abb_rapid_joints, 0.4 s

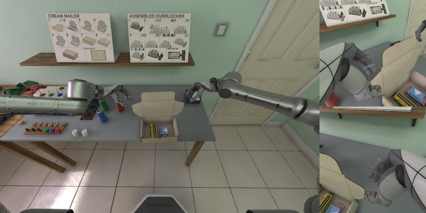R joints 52 66 -58 111 76 -39 58, 655 -183 990, -17 57 -81, 98 19 -8, 31, tips 15 27 134, 25 75 135, 7 74 135, -11 75 131. L joints 75 80 -100 123 24 -11 102, 593 177 1017, -5 -54 -84, -95 29 -13, 32, tips 15 -26 134, 25 -74 136, 7 -75 135, -12 -75 131. Torso joints 752. Base. Head 0 46. Camera 135 1 1451, 69 0 -72, 0 -100 0
T_ROB_R: MoveAbsJ [52.2,66.4,-58.1,111.3,75.6,-39.2,57.9], vmax, fine, tool0;
T_ROB_R: g_MoveTo 31.3;
T_ROB_R: Set_thumb [14.7,27.1,134.0];
T_ROB_R: Set_index [25.2,75.0,135.1];
T_ROB_R: Set_middle [6.6,74.2,135.3];
T_ROB_R: Set_ring [-11.0,75.4,131.2];
T_ROB_L: MoveAbsJ [75.1,79.7,-100.1,122.5,24.4,-11.0,102.2], vmax, fine, tool0;
T_ROB_L: g_MoveTo 31.9;
T_ROB_L: Set_thumb [14.6,-26.5,134.1];
T_ROB_L: Set_index [25.0,-74.5,135.5];
T_ROB_L: Set_middle [6.7,-74.8,134.8];
T_ROB_L: Set_ring [-11.6,-75.4,131.2];
Set_torso [751.6];
Set_base [0.0,0.0,0.0];
Set_head [0.1,45.9];

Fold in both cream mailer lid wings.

T_ROB_R: MoveAbsJ [52.8,65.1,-58.9,110.3,75.6,-38.1,60.2], vmax, fine, tool0;
T_ROB_R: g_MoveTo 31.6;
T_ROB_R: Set_thumb [14.3,26.9,134.0];
T_ROB_R: Set_middle [6.6,74.4,135.4];
T_ROB_L: MoveAbsJ [79.4,75.7,-106.0,115.5,35.8,-12.3,111.9], vmax, fine, tool0;
T_ROB_L: Set_thumb [14.4,-26.5,134.1];
T_ROB_L: Set_index [24.2,-74.3,135.7];
T_ROB_L: Set_middle [6.7,-74.9,134.7];
Set_torso [748.8];
Set_base [-0.1,0.0,0.0];
